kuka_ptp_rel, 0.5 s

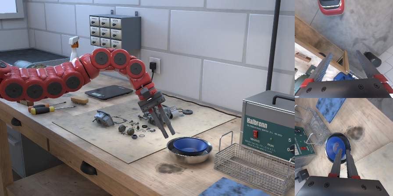R joints 91 22 -14 12 -35 -30 -73, 211 -850 88, -22 -49 -84, -2 87 -49, 13. L joints 49 35 -31 5 16 -39 19, 655 168 217, 0 0 -100, 0 100 0, 80. Torso joints 736. Camera -819 -814 526, 95 3 -30, 3 -100 0

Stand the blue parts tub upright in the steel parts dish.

R: PTP_REL {A1 -3.63, A2 -1.55, A3 -0.79, A4 5.12, A5 -6.77, A6 -4.17, A7 -9.38}
R: GRIP(78.4)
L: PTP_REL {A1 -0.07, A2 0.01, A3 -0.02, A4 0.00, A5 0.01, A6 -0.01, A7 0.09}
